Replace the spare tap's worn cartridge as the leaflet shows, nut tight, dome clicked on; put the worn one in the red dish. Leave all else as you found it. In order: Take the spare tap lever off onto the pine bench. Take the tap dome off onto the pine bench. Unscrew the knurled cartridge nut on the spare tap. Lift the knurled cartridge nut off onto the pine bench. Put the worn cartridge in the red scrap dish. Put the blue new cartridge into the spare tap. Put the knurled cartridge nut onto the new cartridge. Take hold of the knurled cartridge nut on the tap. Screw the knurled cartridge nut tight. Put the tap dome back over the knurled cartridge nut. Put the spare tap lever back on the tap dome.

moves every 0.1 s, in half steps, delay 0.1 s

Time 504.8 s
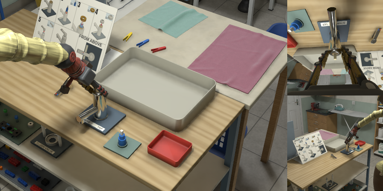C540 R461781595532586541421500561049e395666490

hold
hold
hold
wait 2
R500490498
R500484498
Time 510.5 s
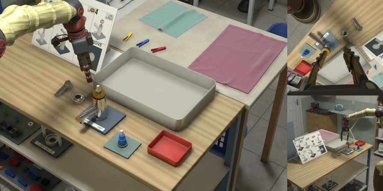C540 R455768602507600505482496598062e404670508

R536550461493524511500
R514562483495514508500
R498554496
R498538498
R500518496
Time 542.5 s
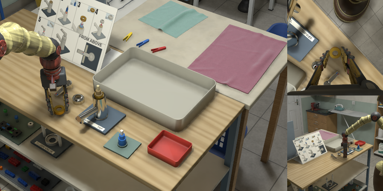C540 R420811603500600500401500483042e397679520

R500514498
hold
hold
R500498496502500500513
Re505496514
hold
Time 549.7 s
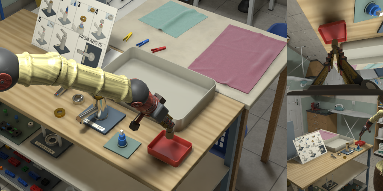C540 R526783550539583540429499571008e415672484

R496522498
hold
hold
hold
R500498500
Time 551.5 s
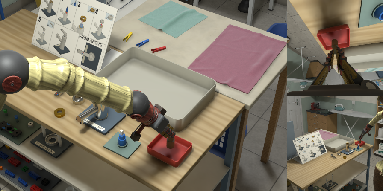C540 R526795550540583540430500571008e421677487

R498520498
R498510498
R498510500
hold
hold
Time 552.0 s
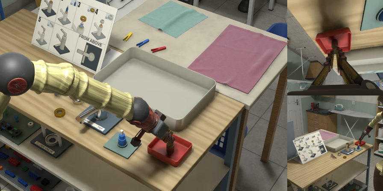C540 R526799550540583540430500571008e422678488

hold
R498498498500500500516
hold
hold
hold
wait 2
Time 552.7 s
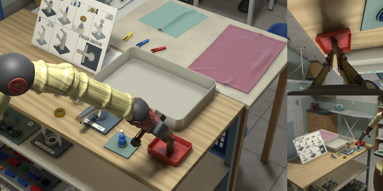C540 R526799550540583540430500571012e423678488

hold
hold
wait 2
R498478500500500500504
R498456500
R496424500
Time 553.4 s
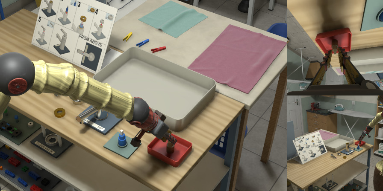C540 R526799550540583540430500571024e422678487

R486408499
R455414506498494502500
R421438513498486502500
R394468520498482502500
R384486521498480502500
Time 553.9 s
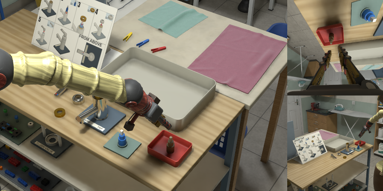C540 R518780551538583540427500568028e410671483

R382500521498480504500
R388508520498482504500
R404520515498486504500
R424528513500490502500
R447532509
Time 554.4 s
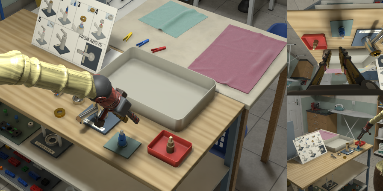C540 R488781556530585544417501556028e393668476

R465530505
R482516500
hold
hold
hold
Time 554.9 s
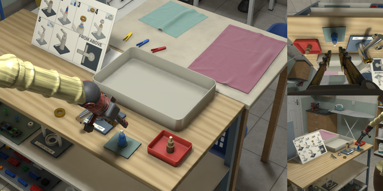C540 R482787558530585545416500555028e392668476

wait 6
R500498496
hold
hold
R500496498
hold
R500504498500500500494
R500520496
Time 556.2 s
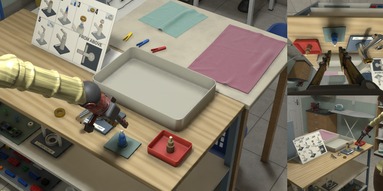C540 R482787557529585545416500555028e392668476

R498534496
R498540496
R498536496
R498532496
R498520498
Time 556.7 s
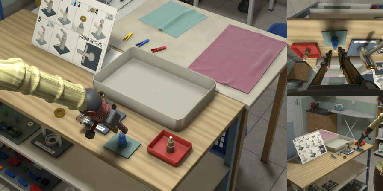C540 R482795557529585544416500555022e396671479

R500508498
hold
hold
R498498498500500500478
hold
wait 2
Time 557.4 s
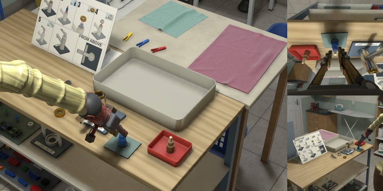C540 R482798557529585544416500555022e397672480

hold
hold
hold
hold
hold
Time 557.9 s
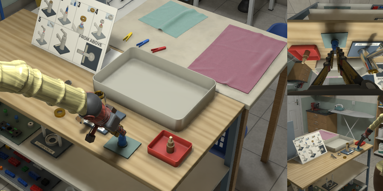C540 R482798557529585544416500555008e397672480

hold
hold
hold
R500484498
R500468498
R500448498
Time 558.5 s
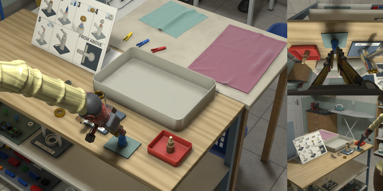C540 R482797557529585544416500555008e397672480

R498432498
R498412498
R498398502
R491394515
R481400534
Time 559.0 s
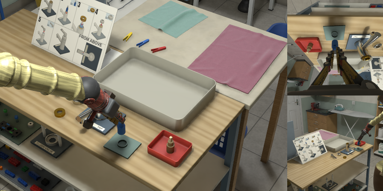C540 R482780557529585545416500555008e389667474

R464422559500502500500
R453446578500504500500
R445468591
R443478593502502502500
R443482593502502502500
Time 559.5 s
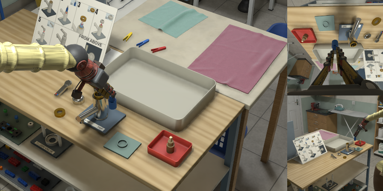C540 R473763572531585543418501557008e385665472

R446486587502502502500
R455498572502502500500
R465512551
R481522528
R493526509
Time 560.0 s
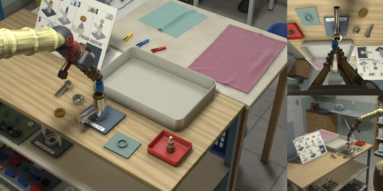C540 R460762593532585542419501559008e389665479

R498518498
R499506494502500500500
hold
hold
hold
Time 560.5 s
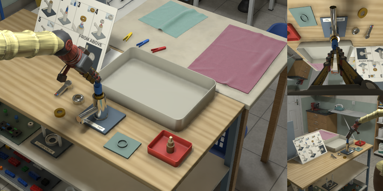C540 R459766594531585543419500559008e390665481

hold
R500496498
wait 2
R500498496
R500502496
R501506494
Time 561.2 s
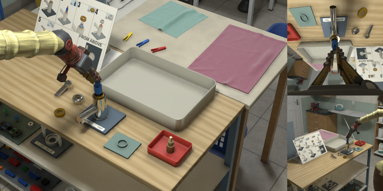C540 R459766594531585543419500559008e390665481

R500508496
R500508496
R500508496
R500508496
R500508498
